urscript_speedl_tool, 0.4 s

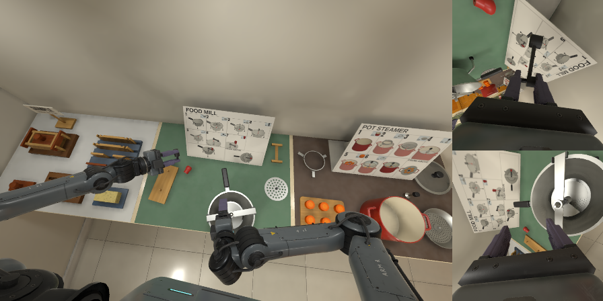R -4 686 26, -1 77 64, 15 64 -75, 74. L -218 719 253, 71 53 46, -9 -57 81, 29. Base. Camera 942, 0 93 36, 100 0 0

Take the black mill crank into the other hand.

speedl(in_tool([-0.032, -0.054, -0.028, 0.21, 0.01, 1.37]), a=5) # right
rq_move(54) # right
speedl(in_tool([-0.220, -0.067, -0.052, 0.04, -0.79, -1.12]), a=5) # left
rq_move(255) # left
set_base([0.000, 0.000, 0.000])
